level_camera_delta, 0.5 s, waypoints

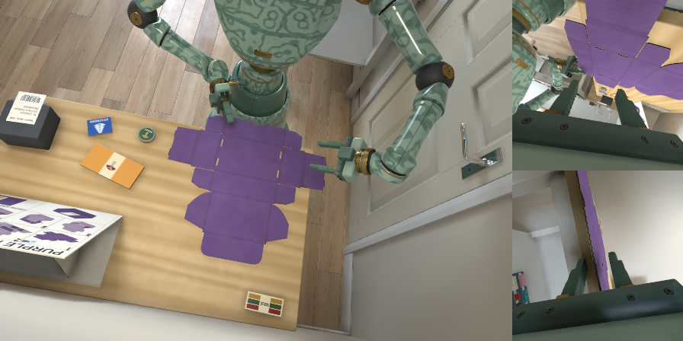R 32 947 556, 27 2 -96, 1 -100 -1, 36. L 280 809 389, -69 62 37, -33 18 -93, 60. Base. Camera 948, 12 92 38, 99 -13 0

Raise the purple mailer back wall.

R500500500 L500486515537472518500 B500500500
